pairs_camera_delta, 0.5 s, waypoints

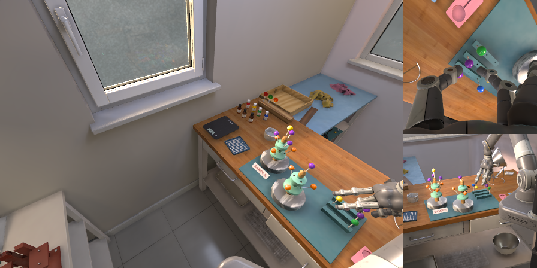R 686 317 725, -5 70 71, -95 -25 18, 32, tips 0 -28 176, 30 125 157, 0 26 178, -30 125 157. Base. Camera 872, 0 -71 -70

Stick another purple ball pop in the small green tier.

position x=-1 y=+17 z=+17 rotation rx=+0.0 ry=+0.1 rz=-0.2 grip=+1 thumb thumb_x=+0 thumb_y=+1 thumb_z=+0 index index_x=+0 index_y=+0 index_z=+0 middle middle_x=+0 middle_y=+0 middle_z=+0 ring ring_x=+0 ring_y=+0 ring_z=+0 | base forward=+0 left=+0 turn_left=+0.0
